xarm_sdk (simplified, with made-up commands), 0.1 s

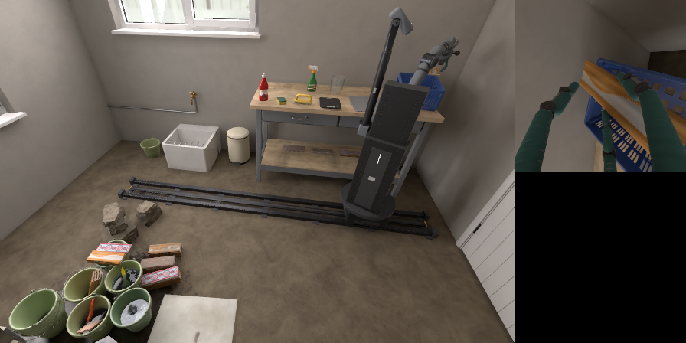R 766 -55 1151, 71 13 -69, -18 -91 -36, 88. Base. Camera -1775 -193 1704, 63 48 -61, 61 -79 0
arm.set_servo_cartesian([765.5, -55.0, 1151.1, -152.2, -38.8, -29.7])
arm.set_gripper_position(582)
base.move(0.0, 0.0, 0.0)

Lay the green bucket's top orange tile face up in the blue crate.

arm.set_servo_cartesian([764.4, -54.9, 1152.6, -152.1, -38.9, -29.7])
arm.set_gripper_position(491)
base.move(14.6, -26.1, 2.9)
